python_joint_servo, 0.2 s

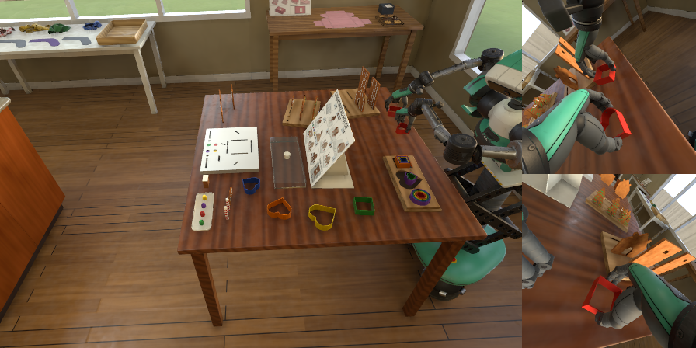R joints 87 130 -84 140 64 -49 49, 341 -462 59, 1 1 -100, 91 -42 0, 61, tips 15 8 124, 24 83 125, 7 84 126, -10 40 58, -21 40 53. L joints 99 -9 -89 85 79 -54 12, 355 -291 64, -1 -1 -100, -9 100 0, 57, tips 15 -10 124, 24 -81 125, 6 -81 125, -9 -40 59, -21 -40 54. Torso joints 166. Base. Camera 1130 1071 1033, -1 -73 -68, -100 4 -3
right.servo_j([1.515, 2.262, -1.474, 2.445, 1.118, -0.855, 0.853])
right.gripper.move(0.061)
right.move_thumb(0.015, 0.008, 0.124)
right.move_index(0.024, 0.083, 0.125)
right.move_middle(0.007, 0.084, 0.126)
right.move_ring(-0.010, 0.040, 0.058)
right.move_little(-0.021, 0.040, 0.053)
left.servo_j([1.730, -0.162, -1.561, 1.485, 1.385, -0.944, 0.204])
left.gripper.move(0.057)
left.move_thumb(0.015, -0.010, 0.124)
left.move_index(0.024, -0.081, 0.125)
left.move_middle(0.006, -0.081, 0.125)
left.move_ring(-0.009, -0.040, 0.059)
left.move_little(-0.021, -0.040, 0.054)
torso.move(0.166)
base.move(0.000, 0.000, 0.000)

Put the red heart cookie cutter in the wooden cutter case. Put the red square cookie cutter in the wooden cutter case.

right.servo_j([1.526, 2.123, -1.412, 2.439, 1.108, -0.952, 0.921])
right.gripper.move(0.046)
right.move_thumb(0.016, 0.020, 0.124)
right.move_index(0.024, 0.077, 0.125)
right.move_middle(0.007, 0.078, 0.125)
right.move_ring(-0.010, 0.041, 0.057)
right.move_little(-0.021, 0.041, 0.052)
left.servo_j([1.762, -0.054, -1.534, 1.606, 1.376, -0.977, 0.277])
left.gripper.move(0.042)
left.move_thumb(0.015, -0.022, 0.124)
left.move_index(0.023, -0.076, 0.125)
left.move_middle(0.006, -0.076, 0.124)
left.move_ring(-0.009, -0.041, 0.057)
left.move_little(-0.021, -0.041, 0.053)
